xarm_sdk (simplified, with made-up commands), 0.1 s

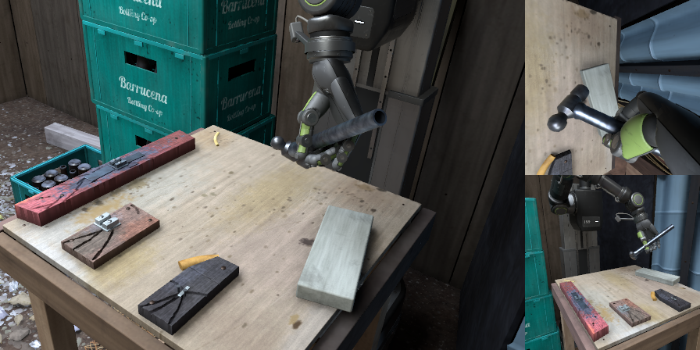R 446 126 151, 64 -22 -74, -36 76 -53, 0, tips 16 42 111, 23 59 112, 6 55 111, -11 56 110, -28 79 98. Camera 979 399 464, -72 -47 -51, -58 82 7
arm.set_servo_cartesian([446.4, 126.3, 150.8, -144.1, 24.1, -138.2])
arm.set_gripper_position(0)
arm.move_thumb(16.2, 42.3, 110.8)
arm.move_index(23.2, 58.7, 111.8)
arm.move_middle(6.1, 54.8, 111.1)
arm.move_ring(-11.0, 56.0, 109.8)
arm.move_little(-27.8, 78.6, 98.2)

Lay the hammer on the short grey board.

arm.set_servo_cartesian([444.2, 147.7, 141.7, -158.3, 18.2, -152.4])
arm.move_thumb(20.9, 61.2, 102.3)
arm.move_index(22.5, 41.6, 104.7)
arm.move_middle(6.1, 54.7, 111.1)
arm.move_ring(-11.0, 55.3, 109.7)
arm.move_little(-26.8, 79.2, 98.3)
